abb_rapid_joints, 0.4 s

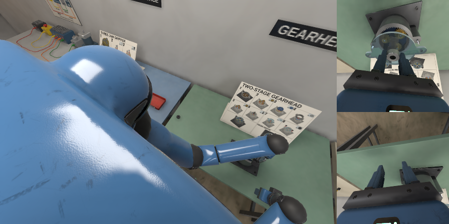R joints 0 -8 117 0 -91 -21, 446 -216 92, 31 0 -95, -35 93 -11, 50. L joints -33 25 85 -11 -93 30, 576 -55 156, 34 0 -94, 1 100 0, 35. Torso joints 819. Base. Head 52 57. Camera 74 55 852, 34 43 -84, 79 -61 0
T_ROB_R: MoveAbsJ [0.1,-8.4,116.8,0.1,-90.5,-21.3], vmax, fine, tool0;
T_ROB_R: g_MoveTo 49.6;
T_ROB_L: MoveAbsJ [-32.9,25.2,84.9,-10.9,-93.0,30.1], vmax, fine, tool0;
T_ROB_L: g_MoveTo 35.0;
Set_torso [819.5];
Set_base [0.0,0.0,0.0];
Set_head [52.1,56.8];

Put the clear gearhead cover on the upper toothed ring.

T_ROB_L: MoveAbsJ [-32.9,24.8,83.7,-10.9,-91.3,30.5], vmax, fine, tool0;
T_ROB_L: g_MoveTo 25.8;
Set_base [0.1,-0.1,0.0];
